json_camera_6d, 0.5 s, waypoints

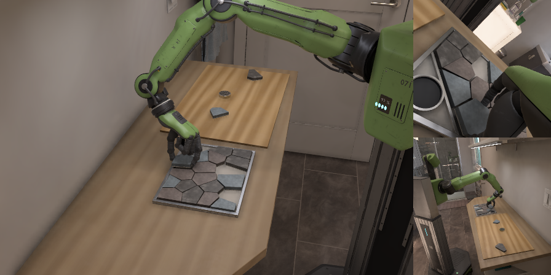R -64 58 1228, -7 93 35, 93 19 -32, 31, tips 15 15 124, 15 77 125, 7 45 62, -10 43 55. Base. Camera 732, 1 -85 -53
{"arm": {"position": [-0.064, 0.058, 1.228], "rotation": [0.367, -0.300, 0.881, 0.928, 0.191, -0.321], "gripper": 0.031, "thumb": [0.015, 0.015, 0.124], "index": [0.015, 0.077, 0.125], "middle": [0.007, 0.045, 0.062], "ring": [-0.010, 0.043, 0.055]}, "base": [0.000, 0.000, 0.000]}

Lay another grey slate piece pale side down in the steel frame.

{"arm": {"position": [-0.064, 0.060, 1.228], "rotation": [0.367, -0.299, 0.881, 0.927, 0.190, -0.322], "gripper": 0.016, "thumb": [0.017, 0.033, 0.121], "index": [0.017, 0.059, 0.122], "middle": [0.007, 0.044, 0.063], "ring": [-0.010, 0.042, 0.056]}, "base": [0.000, 0.000, 0.000]}
